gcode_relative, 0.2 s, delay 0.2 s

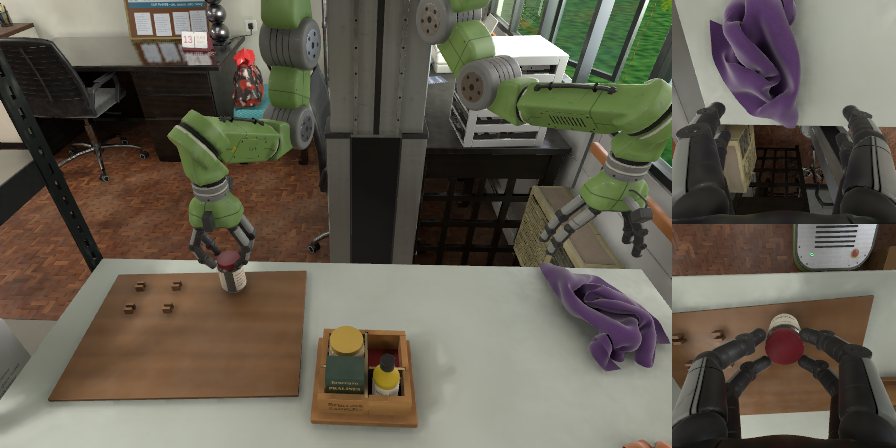R 374 -298 90, 0 0 -100, -1 100 0, 36, tips 19 -27 146, 18 25 146, -18 25 146, -18 -24 146. L 364 384 135, 0 0 -100, 0 -100 0, 126, tips 18 74 147, 18 -74 147, -18 -74 147, -18 74 147. Base. Camera 977 -35 645, -79 -6 -61, -6 100 -2

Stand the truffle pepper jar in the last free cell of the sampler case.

T1 G91 G1 X-0.4 Y-0.4 Z0.0 A0.0 B0.1 C0.0 S38.9
T1 M100 (thumb) 0.0 4.5 -0.4
T1 M100 (index) 0.0 -3.8 0.6
T1 M100 (middle) 0.0 -4.8 0.6
T1 M100 (ring) 0.0 4.9 0.5
